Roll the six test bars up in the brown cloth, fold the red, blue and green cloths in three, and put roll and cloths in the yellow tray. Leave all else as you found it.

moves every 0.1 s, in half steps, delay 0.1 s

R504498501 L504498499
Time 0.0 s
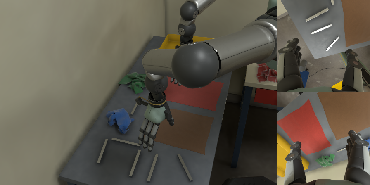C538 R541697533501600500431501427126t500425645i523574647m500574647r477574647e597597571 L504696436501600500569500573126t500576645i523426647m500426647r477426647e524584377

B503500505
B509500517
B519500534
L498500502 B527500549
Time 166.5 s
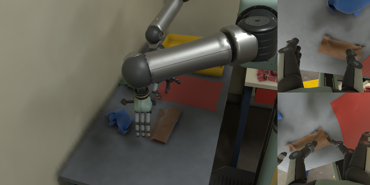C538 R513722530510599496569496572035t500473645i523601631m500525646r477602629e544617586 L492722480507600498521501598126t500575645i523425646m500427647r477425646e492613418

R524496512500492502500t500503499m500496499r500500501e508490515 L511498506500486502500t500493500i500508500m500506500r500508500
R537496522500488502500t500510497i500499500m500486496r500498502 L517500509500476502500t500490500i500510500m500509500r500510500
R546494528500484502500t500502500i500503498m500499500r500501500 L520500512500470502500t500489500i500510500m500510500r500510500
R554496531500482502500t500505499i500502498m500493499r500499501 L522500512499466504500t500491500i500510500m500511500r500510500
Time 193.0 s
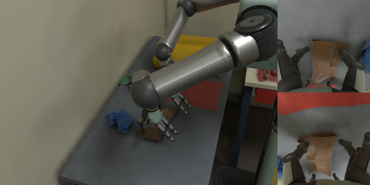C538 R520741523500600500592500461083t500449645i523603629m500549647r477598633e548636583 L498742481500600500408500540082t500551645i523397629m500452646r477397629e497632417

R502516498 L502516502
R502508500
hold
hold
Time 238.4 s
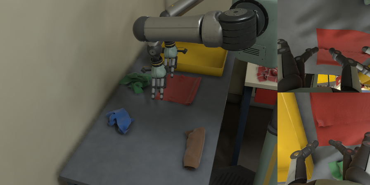C538 R529733602507600496459499409027t500476645i523602629m500522646r477595636e585619609 L510734557507600495533502594029t500524645i523401633m500478647r477400631e498620499

R467504515507502519500 L465502512508496522500
R481502507504500511500 L481502505504498513500i500496496
R492500501503500505500r500504496 L492500501501498506500
Rr500504496
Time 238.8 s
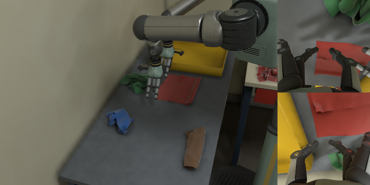C538 R525734604500600499459499409027t500476645i523602629m500522646r477599632e586619610 L506735558499600498531502595029t500524645i523401633m500478647r477400631e498619500

hold
Li500496496
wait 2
R500498500
Li500496496
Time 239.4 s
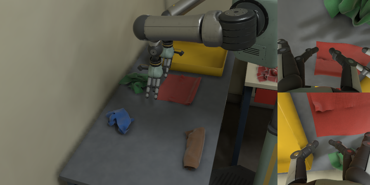C538 R525734604500600499459499409027t500476645i523602629m500522646r477599633e586619610 L506735558499600498531502595029t500524645i523402633m500478647r477400631e498619500

R500498498
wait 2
R502504498 L502504498i500494494
R503512496500498500500 L503512496500502500500
R503522494500496500500 L503522496i500496496
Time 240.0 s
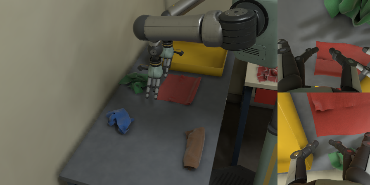C538 R525735604500600499459499409027t500476645i523602629m500522646r477599633e586620609 L506736558499600498531502595029t500524645i523402633m500478647r477400631e498620500

R503528494500496502500 L500528498502504500500i500496496
R505530495500496502500 L502530498
R507528497500496500500 L503530496500504500500i500496496
R505522497500496500500 L500522498
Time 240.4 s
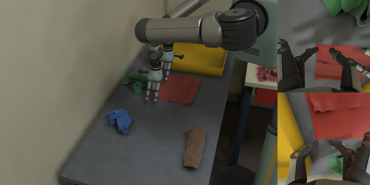C538 R525742603500600499462499407027t500476645i523602629m500522646r477599633e585624608 L506743558499600498534502594029t500524645i523402633m500478647r477400631e500624501

R505518497 L501516496
R500508498502498500500 L503508496
R500500498 Li500496496
hold
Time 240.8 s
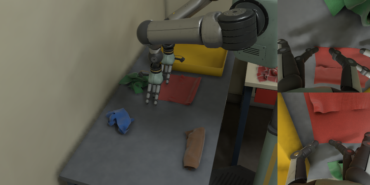C538 R526745603500600499464499407027t500476645i523602629m500521646r477599633e585626606 L506745558499600498534502594028t500524645i523402633m500478647r477400631e501625501

hold
R501498496t500501500m500499500 L502502498t500498500m500502500r500497498
R501498494t500504500m500496500 L502502500t500495500m500506500
R499498494 L504502501t500495500
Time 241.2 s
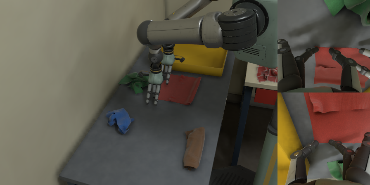C538 R526745602500600499464499407025t500477645i523602629m500520646r477599633e585626606 L506745558500600499534502594025t500522645i523402633m500480647r477399630e501626501

R499498494t500504500m500496500 L504502501t500495500m500506500
R499498494t500504500m500496500 L502502500t500495500m500506500
R499498494t500504500m500496500 L502502500t500495500m500506500
R501498494t500504500m500496500 L502502500m500506500
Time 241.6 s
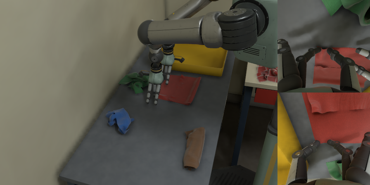C538 R525745601500600499464499407017t500482645i523602629m500516646r477599633e584626606 L507745559500600498534502594013t500517645i523402633m500487647r477397629e502626502

R501498494t500504500m500495500 L502502500t500496500m500506500
R501498494t500504500m500495500 L502502500t500496500m500506499
R499498494t500504500m500495500 L502502500t500496501m500506500
R499500494t500504500m500495500 L502502500t500496500m500505500
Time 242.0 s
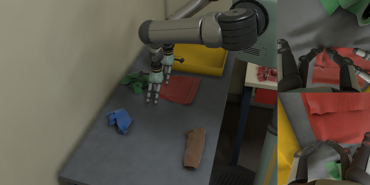C538 R525744600500600499464499407007t500486645i523602629m500511647r477599633e584626606 L507745560500600498534502594002t500512645i523402633m500493647r477397629e503626503

Rt500504500m500495500 L502502498t500496500m500505500
R501498494t500504500m500495500 L502502500t500495500m500507499
Rt500504500m500494500 Lt500498499m500504498
R501500496t500504500m500494499 L504504501t500490496i500497497m500516492r500503502
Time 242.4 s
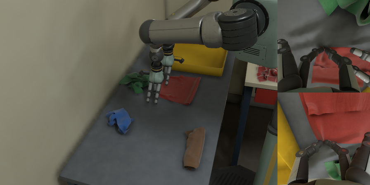C538 R525744599500600499464499407000t500490645i523602629m500507647r477599633e584626605 L507745561499600498534502594001t500512646i523402633m500493648r477398629e503626503

R500500498t500504500m500494499 Lt500482491i500500499m500527484r500506505
Rt500505500m500493499 Lt500478488i500503502m500534478r500506505
Rt500506499m500498499 Li500504503m500533479r500506505
R502500498t500506497m500491496r500503497 L502500498i500503503r500506505
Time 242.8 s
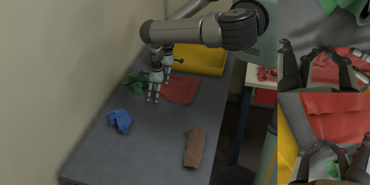C538 R525744599500600499464499407000t500491646i523602629m500507648r477599633e584626605 L507745561499600498534502594000t500511645i523409639m500494647r477404635e503626504

R505492497500500502500t500514493i500495504m500478489r500501499 L505492497i500502501r500507505
R509482493t500521488i500494505m500468480r500498502 L509482495502502502500r500507504
R515470492501500504500t500521488i500494505m500468479r500495504e515476521 L514470492503502507500i500503502r500507504
R520462489503500507500i500494505r500494504 L520462489503500507500i500505503r500507504
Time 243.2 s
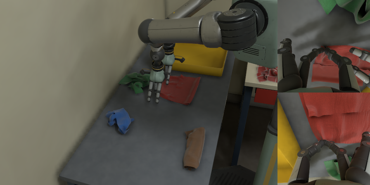C538 R526741599498600499464499407000t500493645i523597633m500504647r477596635e586623609 L509742560497600499535502594000t500511645i523411640m500495647r477412640e501624503

R526460488503502509500i500494505r500494504 L525460486503500507500r500507504
R529462487503502509500i500493505r500495503 L529462487503500509500r500507504
R531468485503502509500i500493504r500493504 L531468487502502511500i500503501r500507503
R533472485504500511500t500515492i500495503m500477486r500493504 L535470486504502513500i500503501
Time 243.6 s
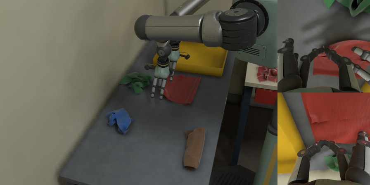C538 R531733596491600502463499407000t500493645i523590639m500504647r477589640e595618616 L514734558491600501536502593000t500511645i523416643m500495647r477420644e499619501

R537476484504500513500i500496503 L538474482504502513500i500503501
R540478482504502513500t500516492i500495503m500476485r500496502 L538476482506502513500i500504502
R542484481506502515500t500514492m500477486r500495502 L540484482506502515500i500504502
R542490481505500517500t500509495i500496502m500485491r500493503 L542492481505500517500
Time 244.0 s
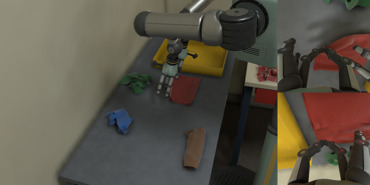C538 R539729593481598506462498407000t500493645i523584643m500505647r477582643e606616622 L522729555481598505537502593000t500511645i523420644m500495647r477423645e499616502

R546498481505500517500t500503498i500493503m500493496r500493503e548504516 L544500481505500517500
R544504481507502517500t500501499i500498501m500496498r500497502e544508514 L546504481505502517500
R541512483507502517500t500501499i500501499m500496498r500505498e545514512 L542512481505502517500
R540520482505500517500i500506496m500496498r500509496e549524508 L538520482505502517500
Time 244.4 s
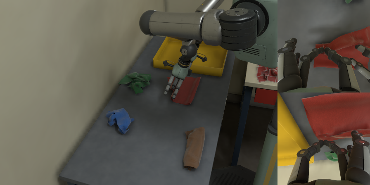C538 R548730590469594510462498408000t500492645i523580644m500506647r477578645e616618625 L531730551468594510537503593000t500511645i523422645m500495647r477423645e506619509

R538524482505500517500i500507496r500510495 L538524482505502517500t500479489
R535526484506502515500i500507496r500508495e554538503 L535526484505500517500
R535526484506502515500t500502499i500505497m500496498e561546498 L535528484505500517500
R533526485506500515500i500504498r500503498e561544496 L533528483504502515500
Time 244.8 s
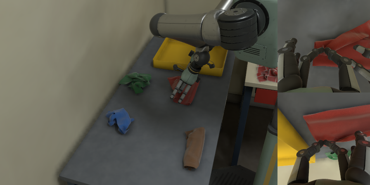C538 R557736586457589515462496408000t500491644i523588639m500506647r477588640e628625626 L539737548456589514538504593000t500511645i523422645m500495647r477423645e516627516

R526522488504500511500e550536494 L527522486504502511500
R518514491503500507500r500502499e531522495 L516516491503500507500
R509508495501500504500m500497498 L507508493
Ri500501499
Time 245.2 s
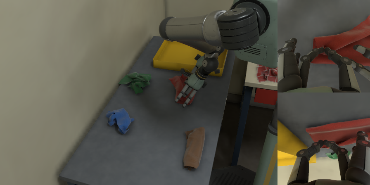C538 R560739585453587516462496408000t500492644i523591639m500506646r477591638e636631625 L543740547452587515538504593000t500511645i523422645m500495647r477423645e523632518

R498498498t500501499
hold
Ri500499500
R496492501498500498500t500496500i500502498m500502500r500503498 L496494501500498498500
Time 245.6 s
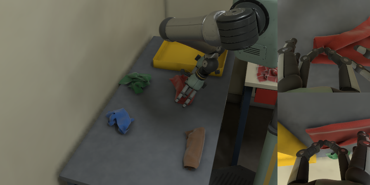C538 R560739585453587516462496408000t500491644i523591638m500506646r477591638e636631625 L543740547452587515538504593000t500511645i523422645m500495647r477423645e523632518

R489482506499500494500t500487501i500508494m500513501r500508494 L485488504499498494500
R480472511498498489500t500482500i500512492m500520501r500511491 L474480508498496488500
R475466514496498487500 L466476510498494486500
R475464518494500485500t500490500m500510500 L461478512497494483500
